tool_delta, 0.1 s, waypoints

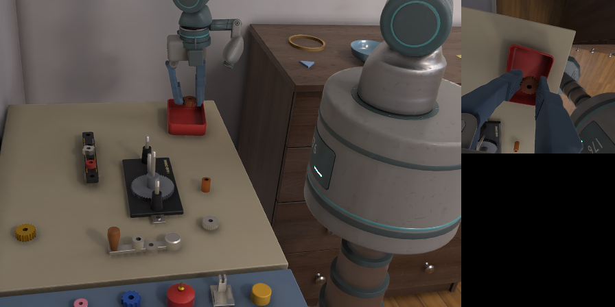R -21 595 1191, 9 100 1, 99 -9 10, 29. Base. Camera 652, 5 52 85, 100 -10 0

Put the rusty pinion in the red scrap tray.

R499503525500501489482
